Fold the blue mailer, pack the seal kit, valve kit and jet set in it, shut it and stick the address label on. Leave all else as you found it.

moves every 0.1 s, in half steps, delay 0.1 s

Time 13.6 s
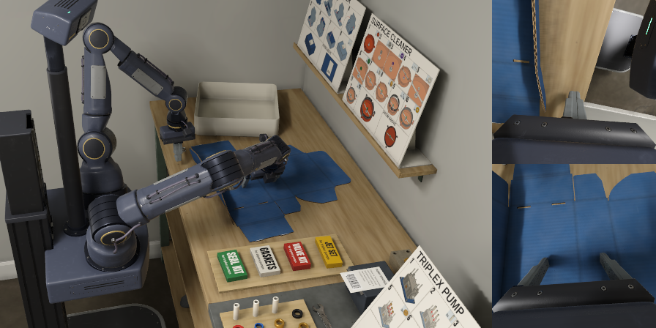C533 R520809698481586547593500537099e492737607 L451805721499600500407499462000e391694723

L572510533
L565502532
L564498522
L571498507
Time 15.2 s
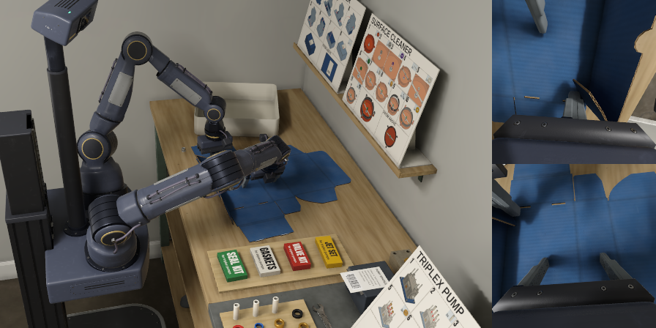C533 R520809698481586548593500537100e492736607 L483806715500600500409500459000e422699718

L501474578500436500500
L512484568500434500500
L525494559500436500500
L533498553500436500500
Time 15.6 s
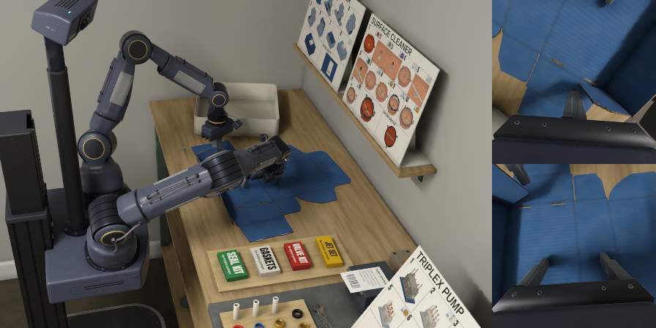C533 R520809698481586547593500537100e492736607 L486802733500600500441500419000e422700721

L536500549500434500500
L536500549500436500500
L537502551502436499500
L537502551502434499500
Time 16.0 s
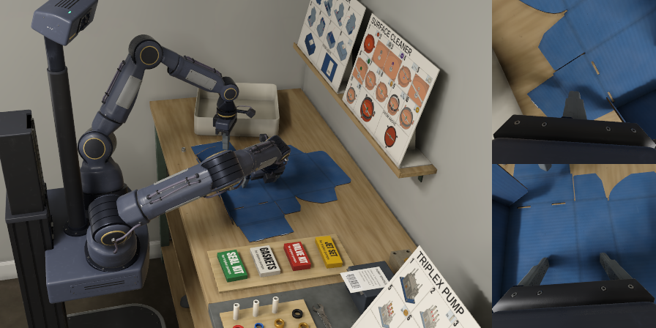C533 R520809698481586547593500537100e491736607 L494802743500600500486500401000e430704721

L537502547500436500500
L538506546500440500500
L544524539500450500500
L545540527501464497500
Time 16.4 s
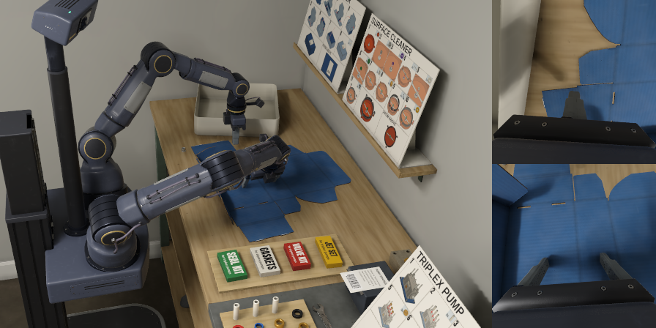C533 R520809698481586547593500537100e491736607 L503805753499600500529500404000e440712722

L530540514501480497500
L511528504
L500516500500500500500
hold
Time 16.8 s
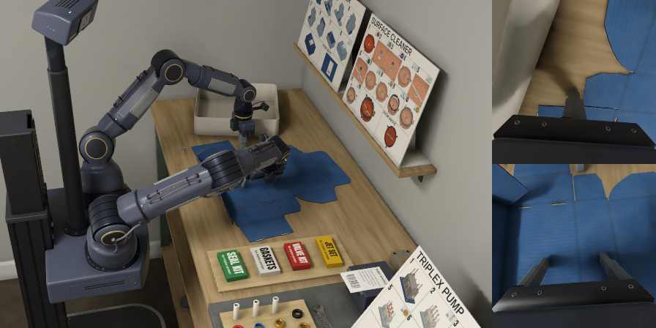C533 R520809698481586547593500537100e491736607 L507811755500600500538500407000e445716723

hold
L505502493
L511502486
L513502482
L509500482
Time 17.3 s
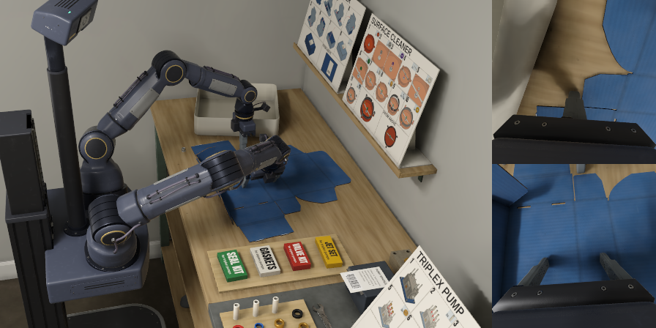C533 R520809698481586547593500537100e492736607 L508811754500600500538500407000e446717722

L504492487e503496487
Re507514501 L502480490
L503470487
L504468485
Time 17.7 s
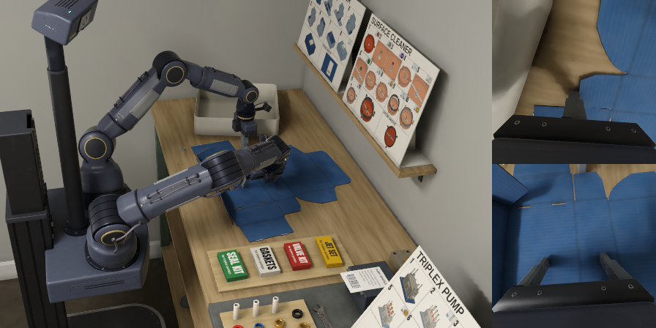C533 R520809698481586547593500537100e492737606 L508809753499600501538501407000e445716720

L506466481
L508466476
L512466470
L513468464
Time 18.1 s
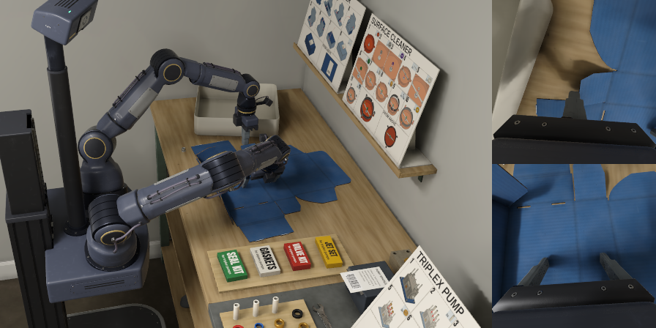C533 R520809698481586547593500537100e492737606 L509801751499600501538501408000e444713718

L514474457
L518480451
L523492439
L524496437
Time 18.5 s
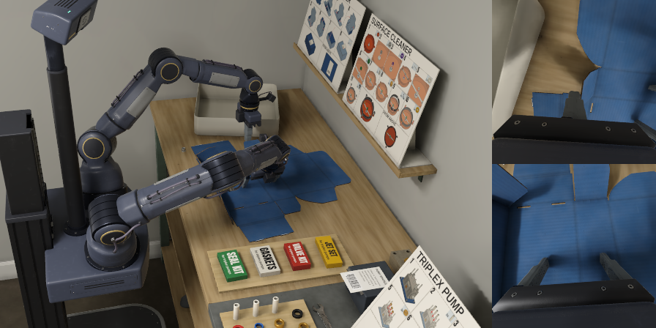C533 R520809698481586547593500537100e492737606 L513796742499600500538500407000e444712714

L520500441
L517506449
L515514454
L515522459
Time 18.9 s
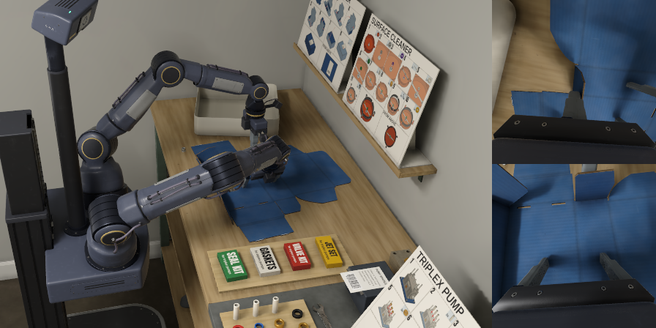C533 R520809698481586548593500537100e492737606 L517797731500600500538500407000e446713709

L513530464
L512536470
L508542476
R494516496497498499460 L504538485
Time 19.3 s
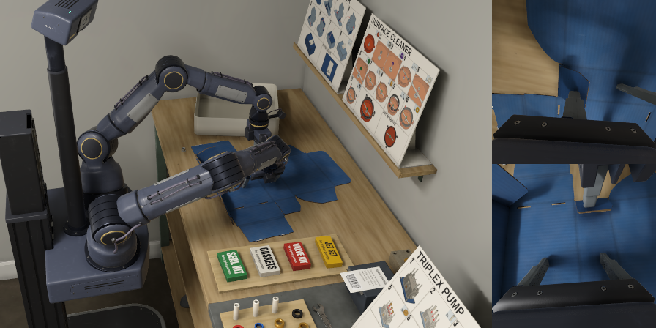C533 R520809698481586548593500537100e492737606 L520804724500600500537500407000e450716706

R496490491497498499460 L497496499
R496460484497498499460 L490450516
R499432480 L482432540
R497424481500500500460 L473440554500502500540
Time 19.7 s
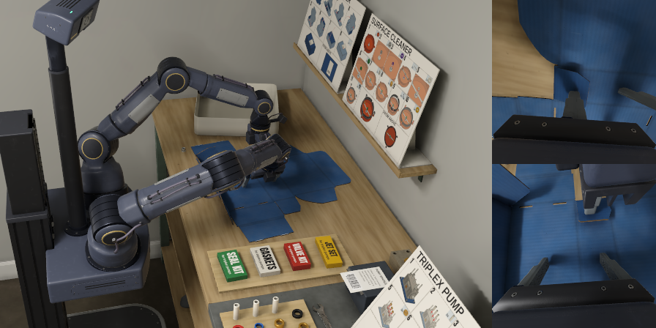C533 R520804696481587546593500538085e490733604 L519801725500600500537500407000e447713708

R498430479498500501460 L469438540499510498540
R492438475497500499460 L466432512497520495540
R483450466494500496460 L469450482496538491540
R475464459491500496460 L472476462496554487540
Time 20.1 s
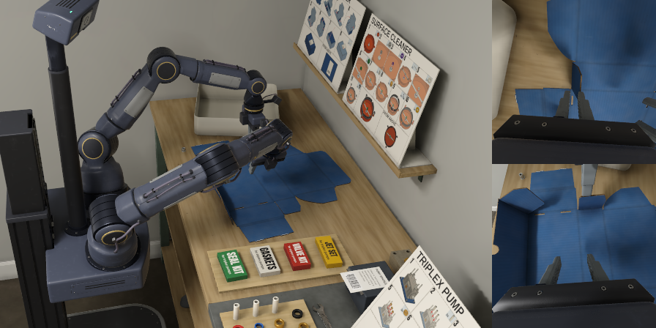C533 R519790692482587545593500537036e485725600 L513787731503600498527498404029e437706712

R469478451487500496472 L476494452496564487540
R462488445484500495500 L477498449495566485540
R455492442481500494500 L478500446493568486535e466484512
R454496440481500494500 L477498449493566486500e470488512
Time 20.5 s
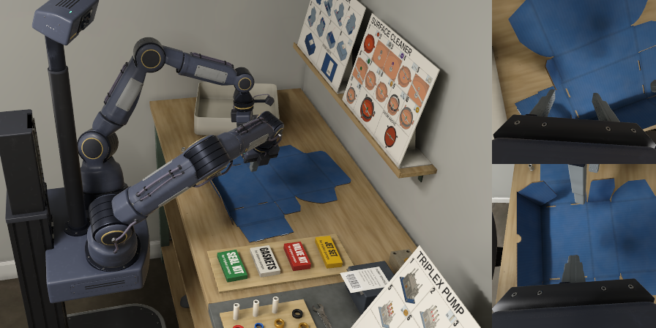C533 R512785681485592536593500537000e478716594 L508786721511599491480493402087e428701715

R454496438480500492500 L476500447493568486500
R454498438480500492500 L476502447495568485500
R453496441483500493500 L478512446494568483500
R453498441483500493500 L478528446493566486500
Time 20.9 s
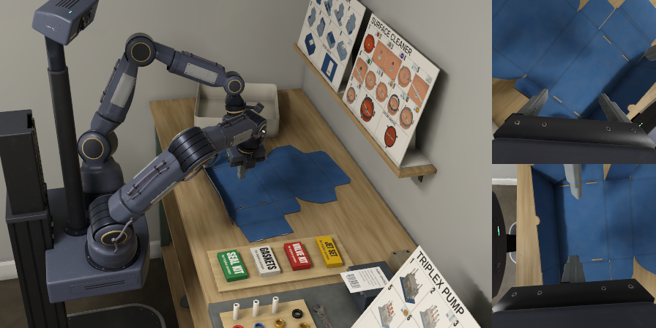C533 R503785668491597523593500537000e468707588 L504787710514597480435494424100e422699719

R453498441481500494500 L479554445493566486500
R454498440481500494500 L483576448493562486500
R455500442481500494500 L488576466496540491500
R454504443483500493500 L494562487
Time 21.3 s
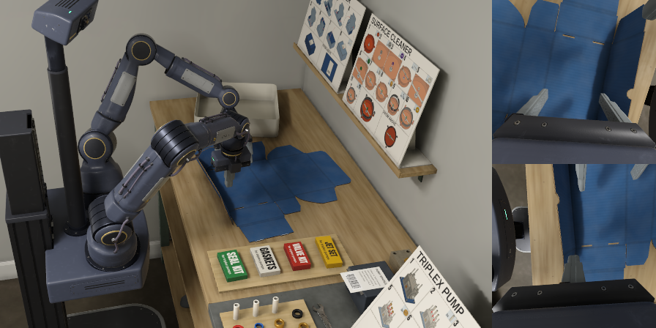C533 R493785656496599510593500537000e458701583 L500799699512594468408499461100e427703723

R458514447486500494500 L497546499
R462526452489502496500 L498536501
R467542461493502499500 L500530500
R473548469 L500524500
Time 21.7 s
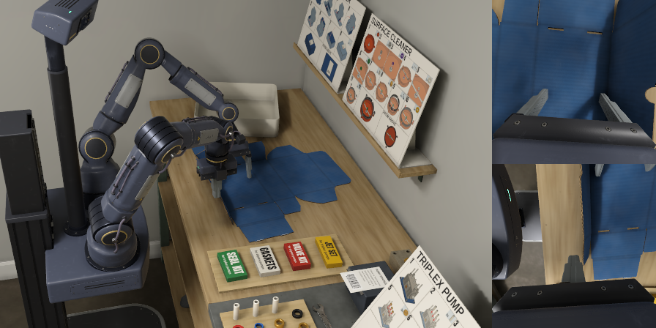C533 R485789645500600501593500536000e452698580 L500809698512594468407499464100e431706724

R482534482 L497518499
R495512494
R500502500
L497518499
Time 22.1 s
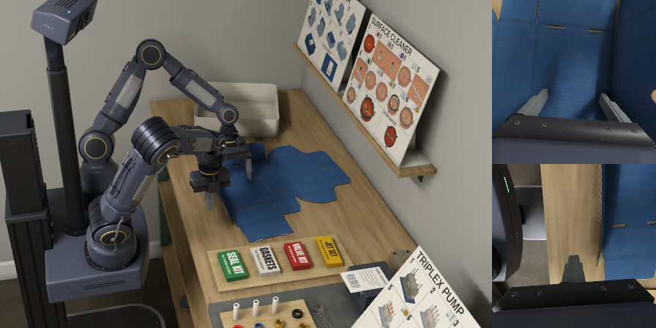C533 R482795642500600500593500536000e452699580 L500809698512594468407500464100e431706724

R500504500
R503536501
R512568505
R540558518
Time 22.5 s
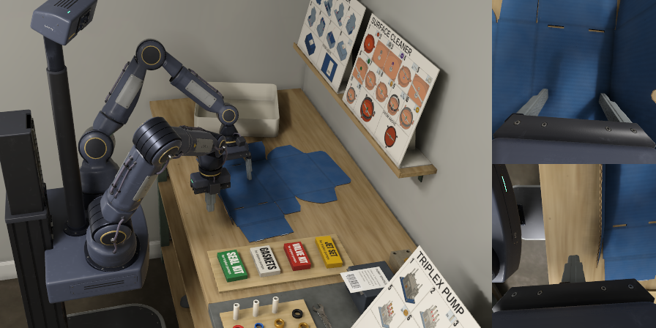C533 R482800642500600500593500536000e457701582 L500809698512594468407500464100e431706724

R567528527
R572510524e550532520
R569502522
R562500530
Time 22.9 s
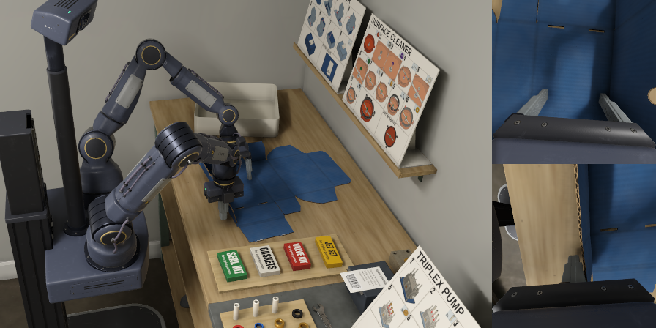C533 R494806646500600500593500536000e466706586 L500809698512594468407500464100e431706724

R555498544
R543498559
R524498566
R499498570
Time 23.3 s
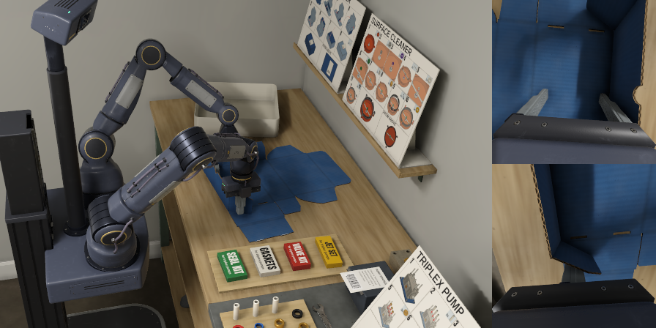C533 R506807657499600500593500536000e475713596 L500809698512594468407500464100e431706724

R480498568
R467498555
R458500541
R454500525
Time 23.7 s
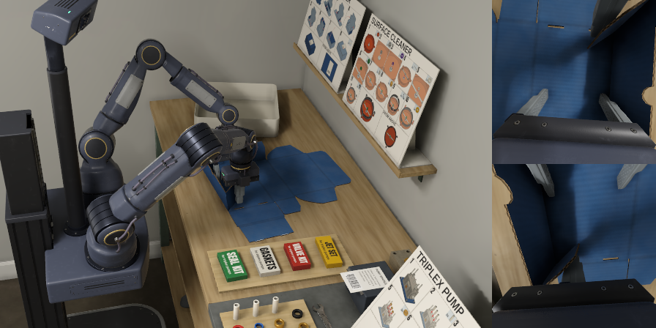C533 R502806670500600500593500536000e476714604 L500809698512594468407500464100e431706724

R462500512
R504498494
R547496472500504500500
R564486450500526500500
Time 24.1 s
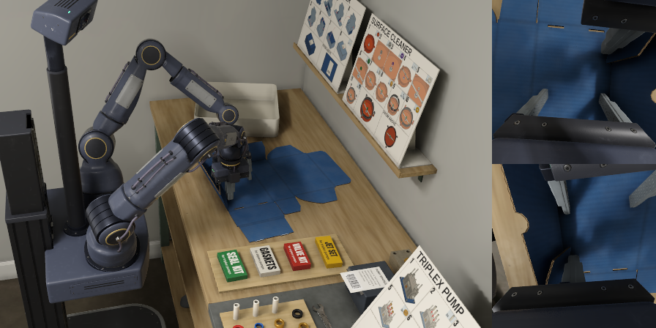C533 R499806671500600500593500536000e476714604 L500809698512594468407500464100e431706724

R556474438500550500500
R553474445500564500500
R555484462500566500500
R559494475500566500500
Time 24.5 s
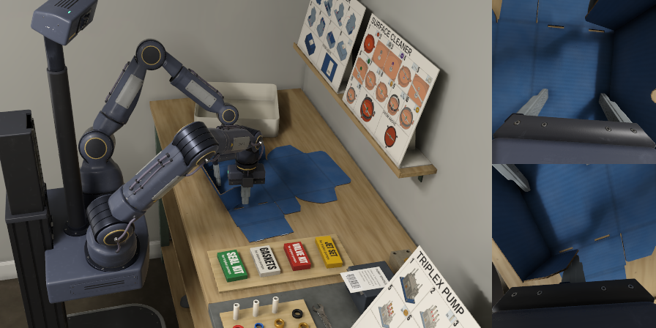C533 R512802660500600500600500500000e474712599 L500809698512594468407500464100e431706724

R559498484500564500500
R561500488500564500500e518520513
R562500489500566500500e521522516
R562502489500566500500e521522519
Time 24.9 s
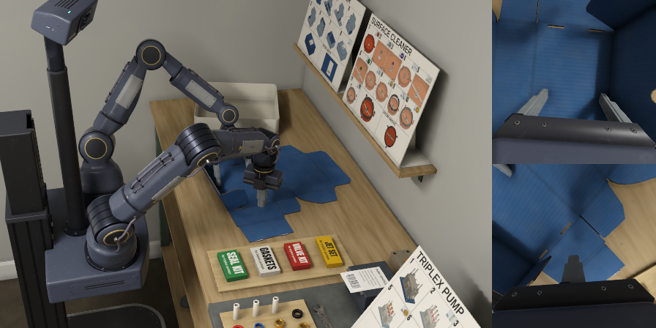C533 R525802656500600500588501453000e478715602 L500809698512594468407500464100e431706724

R560500490499564498500e518522522
R560502490499564498500
R559506493500560500500
R557524503500550500500
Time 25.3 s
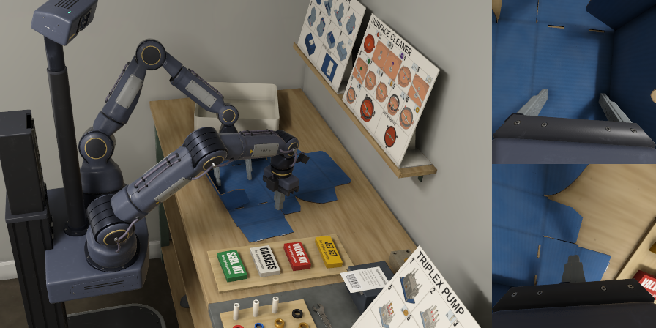C533 R537802654500600500561500421000e481719605 L500809698512594468407500464100e431706724

R555540511500538500500
R530540512500520500500
R511532504
R500516500
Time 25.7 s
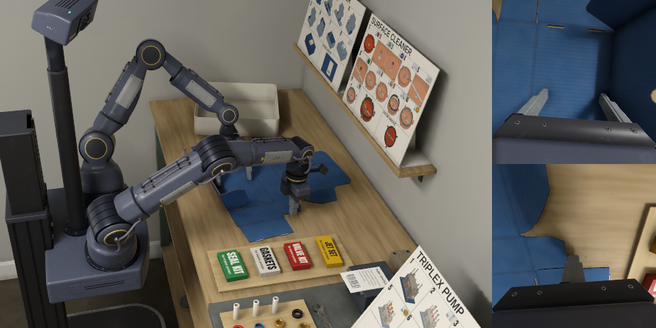C533 R547809656499600500536500407000e486729612 L500809698512594468407500464100e431706724

hold
hold
R496502506
R496500513
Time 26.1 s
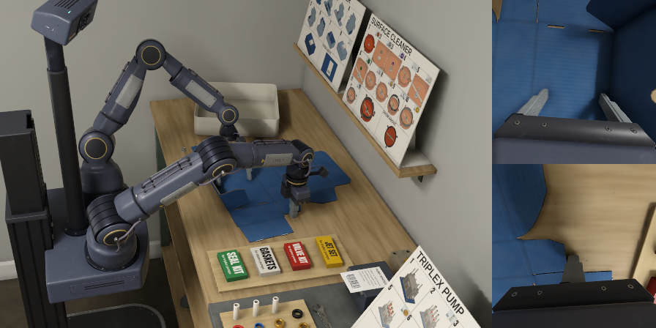C533 R547811656500600500536500407000e487729612 L500809698512594468407500464100e431706724

R494500519
R493498517
R493490513
R493478513502498499500
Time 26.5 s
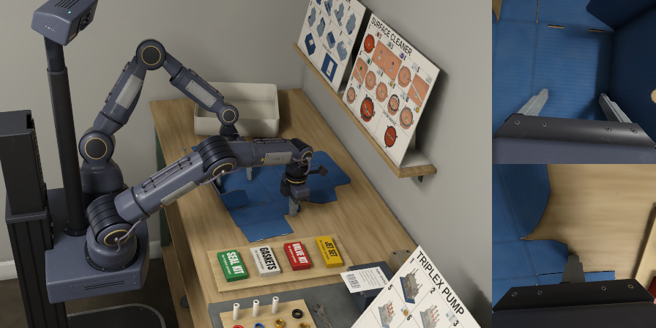C533 R547810657500600499536499407000e486729613 L500809698512594468407500463100e431706724

R492470515
R491466518
R488466521
R487466524
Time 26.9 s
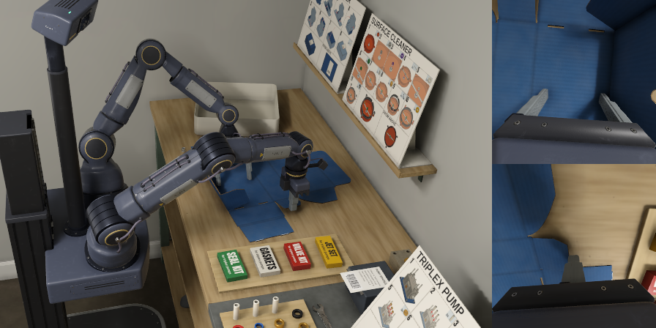C533 R546804659501600499536499407000e485727614 L500809698512594468407500463100e431706724

R484468530
R482470536
R480474541
R478482549
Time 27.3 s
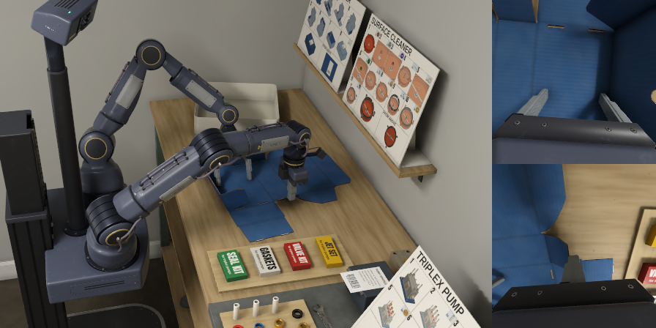C533 R545797663501600499536499407000e484726616 L500809698512594468407500463100e431706724

R474492560
R473496563
R475498557
R478506549
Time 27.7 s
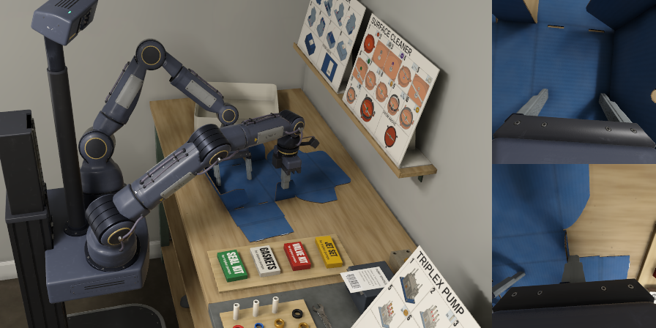C533 R539796676500600500537500407000e482727624 L500809698512594468407500463100e431706724

R479514544
R483522538
R486530534
R487538529
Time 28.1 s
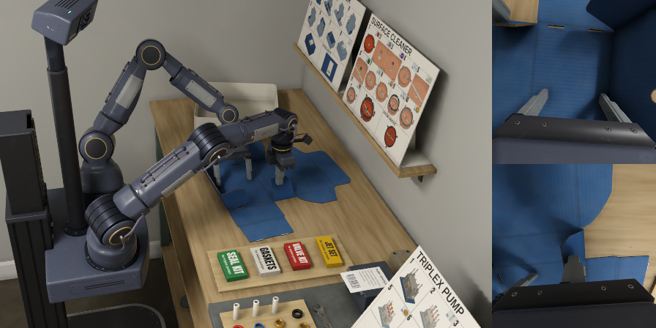C533 R536800685500600500537500407000e481730630 L500809698512594468407500463100e431706724

R490542521
R493538513
R499496498
R505452484
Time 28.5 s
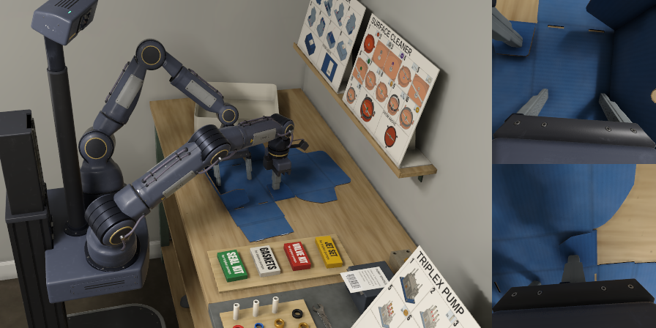C533 R534807688500600500536500407000e482733632 L500809698512594468407500463100e431706724

R514434462
R524440445500500500536
R539442456
R547438479
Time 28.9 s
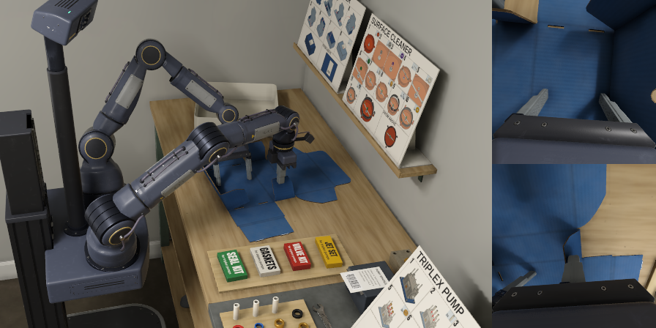C533 R540793679500600500537500407006e481729627 L500809698512594468407500463100e431706724

R533458495
R511490499
R497524499
R495546498500500500476
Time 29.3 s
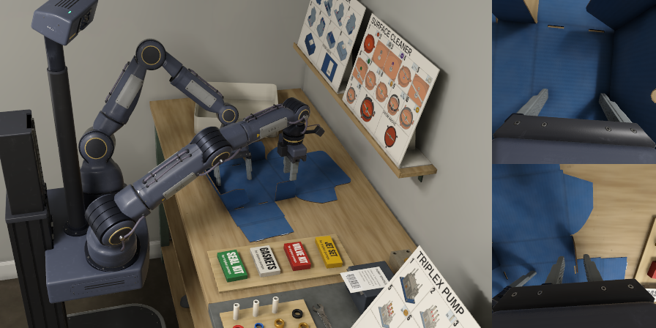C533 R544789679500600500537500407036e483733630 L500809698512594468407500463100e431706724

R496548497
R499534498
R499516498
hold
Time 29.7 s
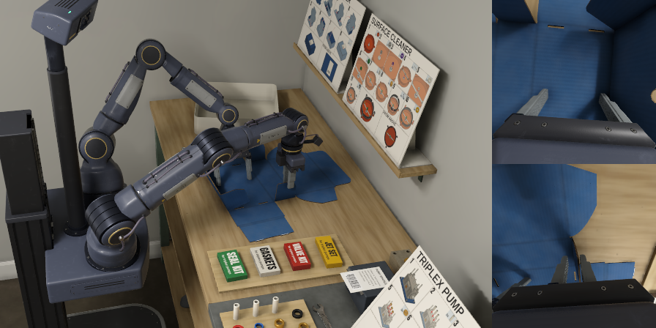C533 R544797678500600500537500407012e484733628 L500809698512594468407500463100e431706724

hold
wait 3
R498498501500500500497 L497522499
R497498504 L497526499
R497500504
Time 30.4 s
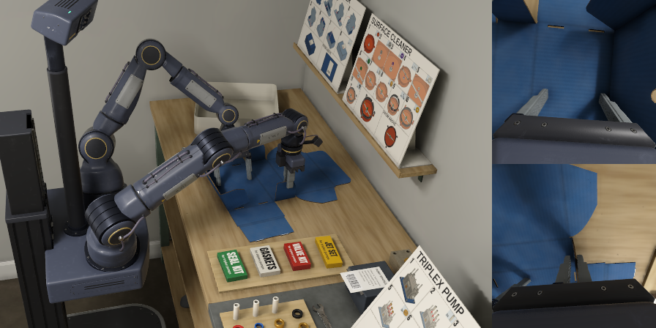C533 R544797679500600500537500407012e484733629 L500809698512594468407500463100e431706724

R496500502
R487492496501500497500
R474482488503498496500
R465478484502498495500e482448460
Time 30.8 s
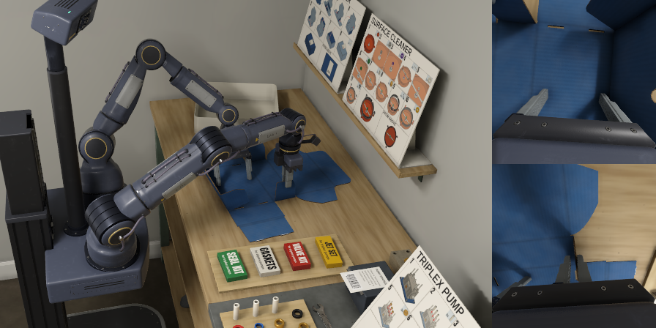C533 R541795678502600501537500407008e482728626 L500809698512594468407500463100e431706724

R463484485502500495497
R461490484
R458494483503500496500
R456498484503500496500
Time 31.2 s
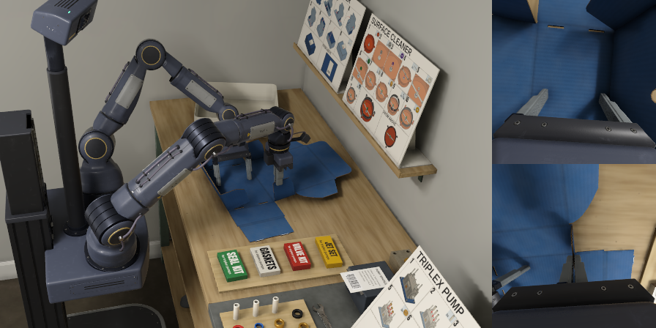C533 R533793675506600502537500407003e477718618 L500809698512594468407500463100e431706724

R456504484501500497497
R456508484501500497500
R454514483500500500500
R454522485501500502506
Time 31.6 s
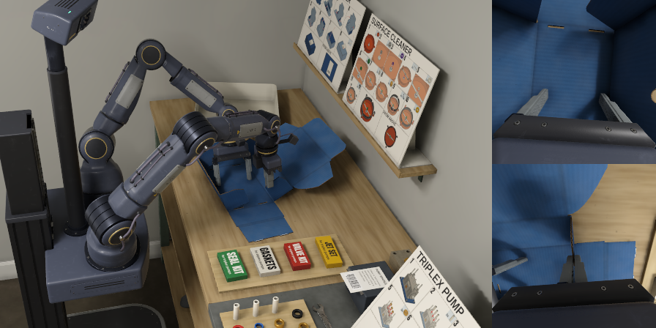C533 R526794672512599505537500407003e472711612 L500809698512594468407500464100e431706724

R457528486499500503500
R459534485499498503500
R464538487499498503500
R475540490
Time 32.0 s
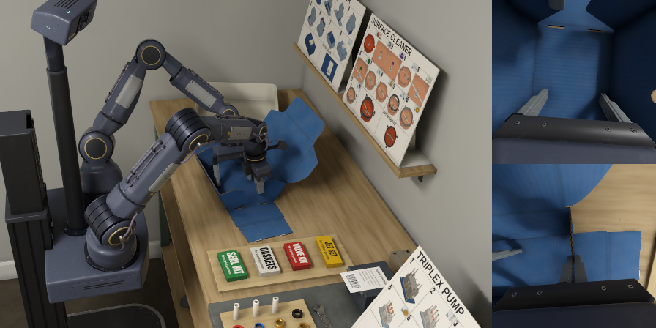C533 R519799669514599506537500407003e468708609 L500809698512594468407500464100e431707724

R487540497
R496542500
R501544502
R506542504
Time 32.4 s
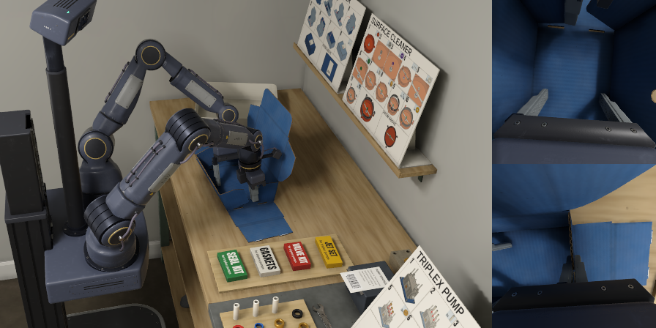C533 R517806668513599505537500407003e470709611 L500809698512594468407500464100e431707724

R506540504
R506526504
hold
R504516503
